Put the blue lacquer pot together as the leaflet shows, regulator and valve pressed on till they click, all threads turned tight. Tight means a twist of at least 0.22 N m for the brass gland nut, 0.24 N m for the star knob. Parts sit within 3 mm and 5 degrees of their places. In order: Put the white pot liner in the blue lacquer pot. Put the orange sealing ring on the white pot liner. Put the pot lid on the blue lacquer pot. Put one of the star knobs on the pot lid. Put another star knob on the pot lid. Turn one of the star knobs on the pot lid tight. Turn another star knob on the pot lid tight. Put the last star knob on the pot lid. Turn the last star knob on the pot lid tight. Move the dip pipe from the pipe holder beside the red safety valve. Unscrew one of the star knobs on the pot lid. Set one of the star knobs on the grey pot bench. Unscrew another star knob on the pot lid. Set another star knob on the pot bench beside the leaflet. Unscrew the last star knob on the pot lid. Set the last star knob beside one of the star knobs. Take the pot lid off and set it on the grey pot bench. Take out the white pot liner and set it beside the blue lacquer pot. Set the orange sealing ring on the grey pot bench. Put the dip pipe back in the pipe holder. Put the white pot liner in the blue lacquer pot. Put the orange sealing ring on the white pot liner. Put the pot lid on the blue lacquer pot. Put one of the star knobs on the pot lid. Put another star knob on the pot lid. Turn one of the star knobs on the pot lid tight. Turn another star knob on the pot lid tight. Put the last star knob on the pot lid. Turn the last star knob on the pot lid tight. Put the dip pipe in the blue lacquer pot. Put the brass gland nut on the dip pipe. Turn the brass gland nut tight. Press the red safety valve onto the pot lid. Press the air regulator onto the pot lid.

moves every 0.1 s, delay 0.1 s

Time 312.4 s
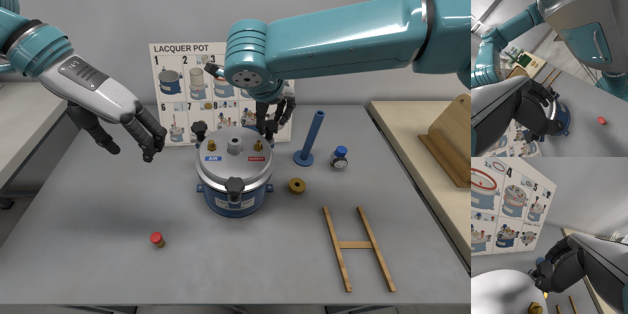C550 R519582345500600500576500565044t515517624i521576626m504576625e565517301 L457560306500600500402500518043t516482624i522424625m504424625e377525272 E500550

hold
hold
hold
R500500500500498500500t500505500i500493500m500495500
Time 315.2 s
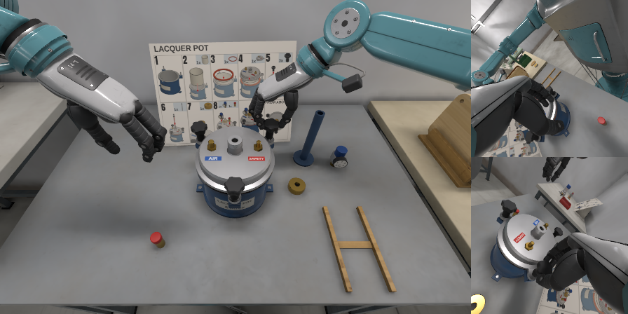C550 R518581345499600500403499477028t516523624i521567626m504566625e588535297 L457560306500600500402500518043t516482624i522424625m504424625e377525273 E500550

R501501500500452499500
R501501499500458499500
R501501499500476499500
R501500500500492499500
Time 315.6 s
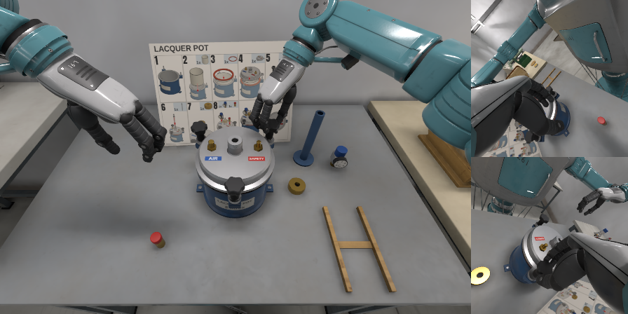C550 R519581344499600500423499436028t515523624i521567626m504565625e570536303 L457560306500600500402500518043t516482624i522424625m504424625e378525272 E500550

hold
hold
hold
R500499500
R500498499
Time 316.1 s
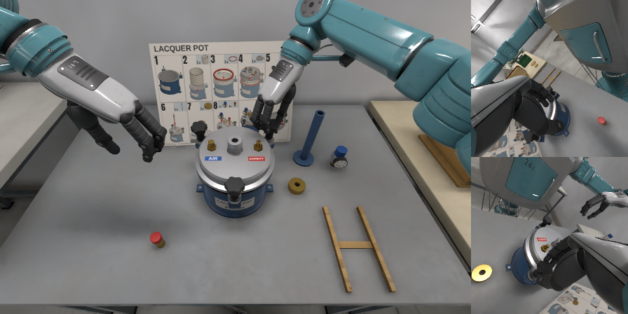C550 R519581344500600500424499435028t515523624i521567626m504566625e569536303 L457560306500600500402500518043t516482624i522424625m504424625e377525273 E500550

R500496500
R500495500
R500495500
R500496500
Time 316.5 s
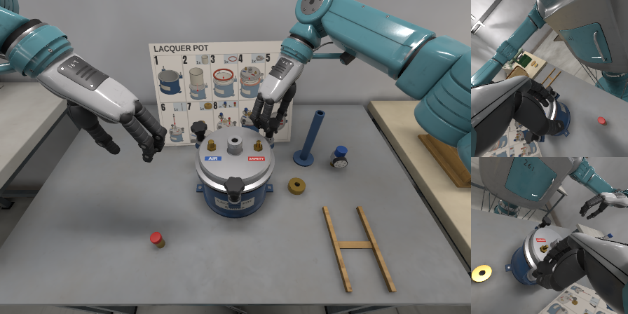C550 R518579344500600500424500435028t515523624i521567626m504565625e569536303 L457560306500600500402500518043t516482624i522424625m504424625e377525272 E500550

R500497500
hold
hold
hold
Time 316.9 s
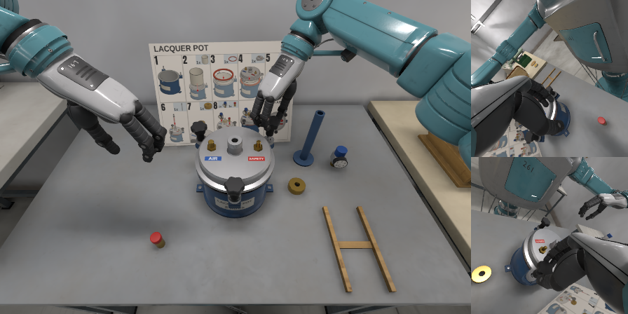C550 R518578344500600500424500435028t515523624i521567626m504565625e569535303 L457560306500600500402500518043t516482624i522424625m504424625e377525272 E500550

R500491500e500492499
R501483500e500487499
R508479500500503500500
R517482500500507500500
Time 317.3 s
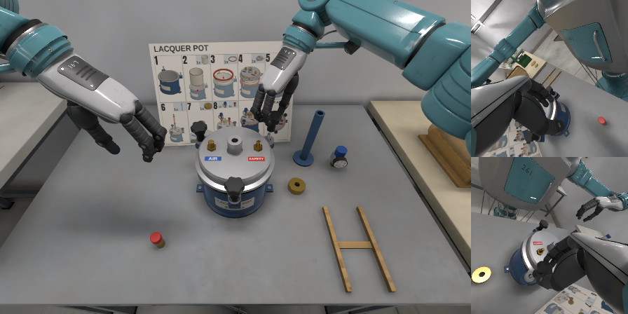C550 R520573344500600500423500436028t515523624i521567626m504565625e571531303 L457560306500600500402500518043t516482624i522424625m504424625e377525273 E500550

R531493501500512500500
R541505502500515500500
R547513502500517500500
R547515502500518500500e544507481
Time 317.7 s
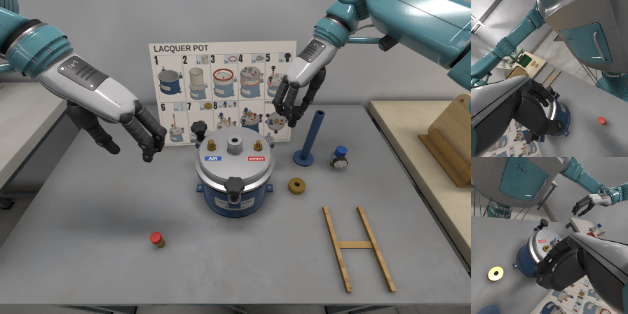C550 R535573345500600500412500453028t515523624i521567626m504565625e587533298 L457560306500600500402500518043t516482624i522424625m504424625e377525272 E500550

R548515502500518500500e541505479
R548515501499518500500e536506479
R548516502499518500500e533508477
R547515502500518500500i499483495m500496499e530507477
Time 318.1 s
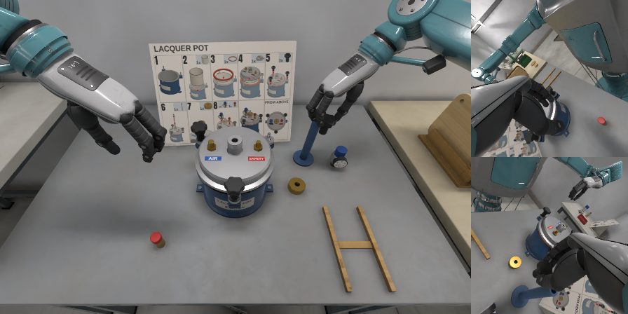C550 R555580346500600500402500479028t515523624i521567626m504565625e603536289 L457560306500600500402500518043t516482624i522424625m504424625e377525272 E500550

R548515502500518500500e527506477
R548515501500518500500
R548516502500518500500
R547516502500518500500
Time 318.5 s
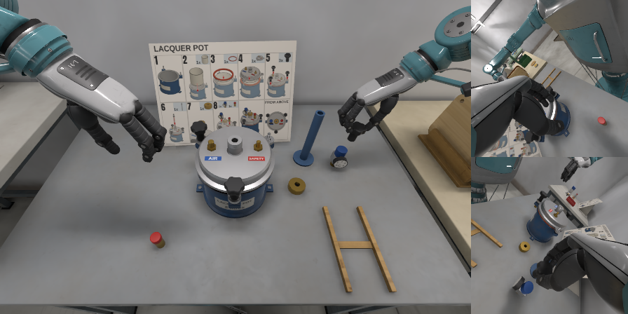C550 R576586346500600500400500505028t515523624i521566626m504565625e613538280 L457560306500600500402500518043t516482624i522424625m504424625e377525272 E500550

R545522502500517499500
R541528502501516499500
R532532501501513500500
R523534501500509500500e502510496
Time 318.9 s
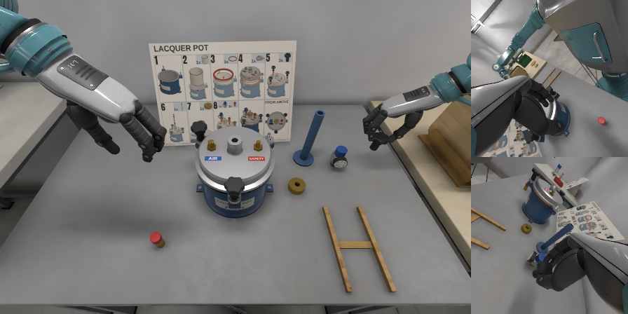C550 R593597347500600500404500528028t515523624i521566626m504565625e618543273 L457560306500600500402500518043t516482624i522424625m504424625e377525272 E500550

R514537501500505500500e498510500
R509537501500503499500
R504532500
R501523500
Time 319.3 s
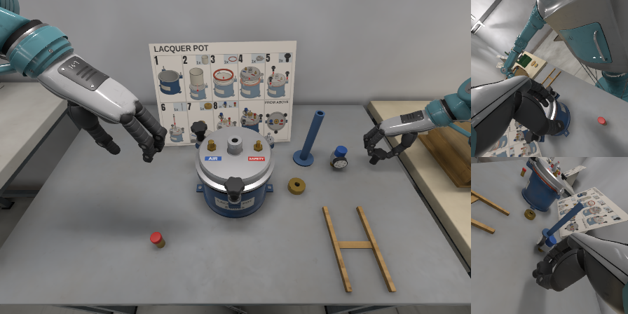C550 R597612347500600499406500533028t515523624i521566626m504565625e616548274 L457560306500600500402500518043t516482624i522424625m504424625e377525272 E500550

R500512500
hold
hold
hold
hold
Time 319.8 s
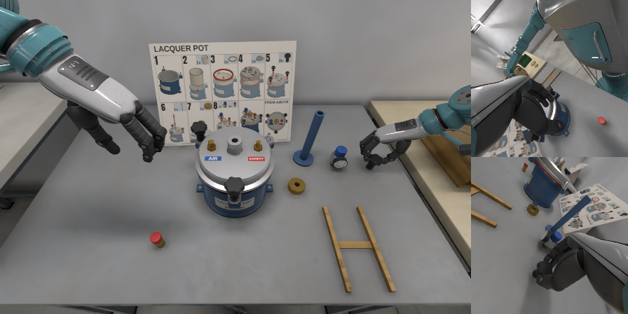C550 R597616347501600500406501533028t515523624i521566626m504565625e616550275 L457560306500600500402500518043t516482624i522424625m504424625e377525273 E500550

R500501500t501518496
R500502500
R500504500
R500504500
R500504500
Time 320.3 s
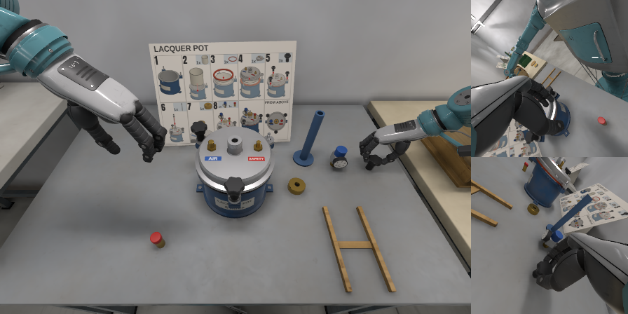C550 R597617347500600500406501533028t514522625i521566626m504565625e616550275 L457560306500600500402500518043t516482624i522424625m504424625e377525273 E500550

R500504500
hold
R500501500
hold
hold
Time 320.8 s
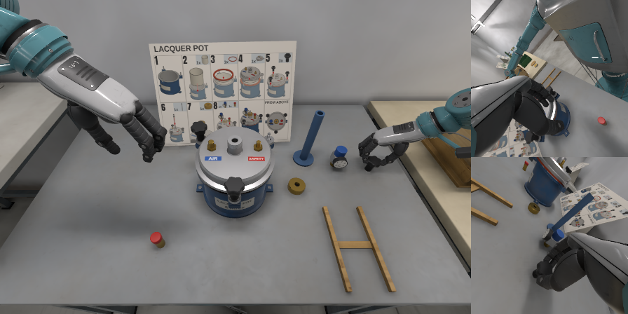C550 R597618347500600500406501533028t514522625i521566626m504565625e615551275 L457560306500600500402500518043t516482624i522424625m504424625e377525273 E500550

R500502500t501510498i500492498m500498499 Lt500501500i499499500m500498500
Rt501500500i500499500m500499500
Rt500499500i500501500m500501500
R500500500t500499500i500502500m500502500 L501500501i500499500
R500492499t500499500i500503500m500503500 L504500508
